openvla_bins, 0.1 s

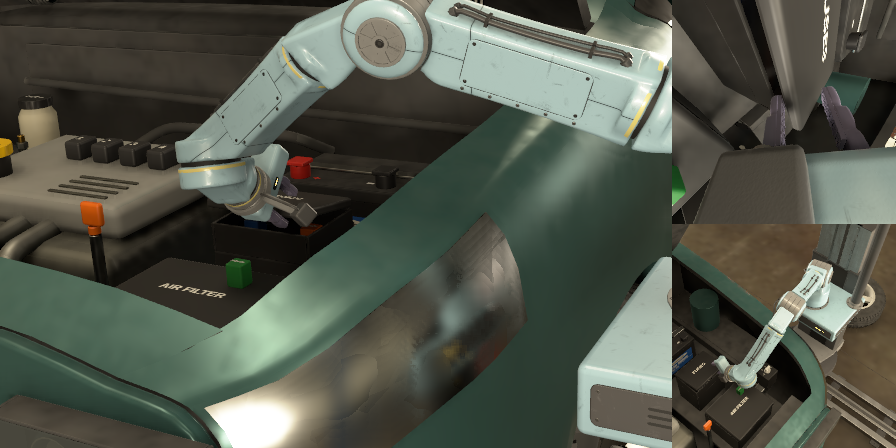R -79 -9 1587, 42 37 83, 27 -92 27, 38. Base. Camera 724, -6 -94 -34

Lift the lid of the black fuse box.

131 115 130 117 127 134 107 128 128 128
